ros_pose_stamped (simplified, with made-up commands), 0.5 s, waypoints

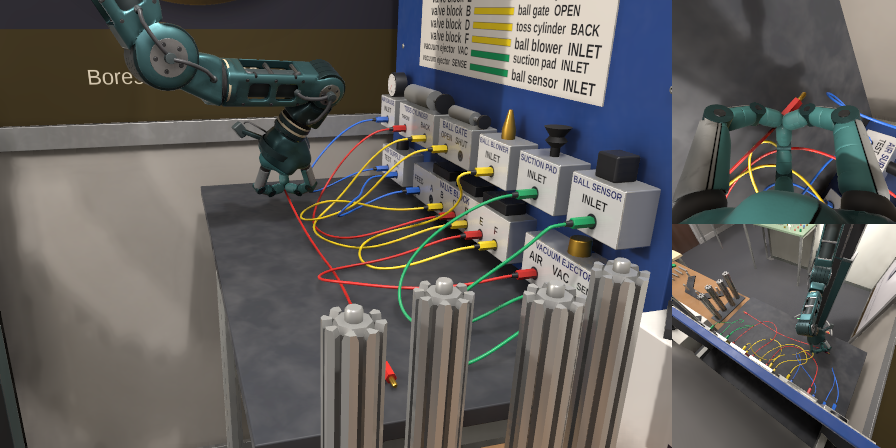R 435 212 47, 8 58 -81, 91 30 30, 2, tips 0 -11 136, 7 4 133, -9 5 136. Base. Camera 239 -895 375, 25 91 -34, 97 -26 1
pose: {position: {x: 0.4351, y: 0.2118, z: 0.0470}, orientation: {x: -0.525, y: -0.794, z: -0.276, w: 0.132}}
gripper: {position: 0.0022}
thumb: {thumb_x: 0.0000, thumb_y: -0.0109, thumb_z: 0.1356}
index: {index_x: 0.0065, index_y: 0.0038, index_z: 0.1330}
middle: {middle_x: -0.0085, middle_y: 0.0049, middle_z: 0.1360}
base: {forward: 0.0000, left: 0.0000, turn_left: 0.000}

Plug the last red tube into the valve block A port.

pose: {position: {x: 0.4350, y: 0.2128, z: 0.0481}, orientation: {x: -0.524, y: -0.793, z: -0.279, w: 0.134}}
gripper: {position: 0.0000}
thumb: {thumb_x: 0.0000, thumb_y: -0.0038, thumb_z: 0.1317}
index: {index_x: 0.0031, index_y: 0.0016, index_z: 0.1309}
middle: {middle_x: -0.0006, middle_y: 0.0000, middle_z: 0.1302}
base: {forward: 0.0001, left: 0.0000, turn_left: 0.000}
